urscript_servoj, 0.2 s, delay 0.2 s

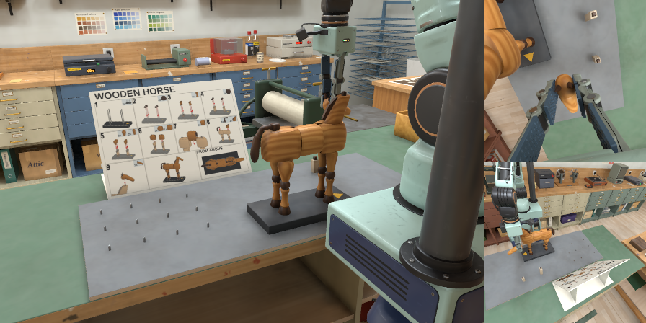R joints -2 19 -19 102 6 59 71, 486 -113 248, 1 -2 -100, 100 0 1, 26. Torso joints 431. Base. Camera -340 495 479, 85 -37 -37, -41 -91 -2
servoj([-0.0396, 0.3359, -0.3325, 1.7842, 0.1078, 1.0224, 1.2388])
rq_move(206)
set_torso([0.431])
set_base([0.000, 0.000, 0.0000])

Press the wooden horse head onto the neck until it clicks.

servoj([-0.1113, 0.0830, -0.3421, 1.8625, 0.0030, 1.1854, 1.3382])
rq_move(217)
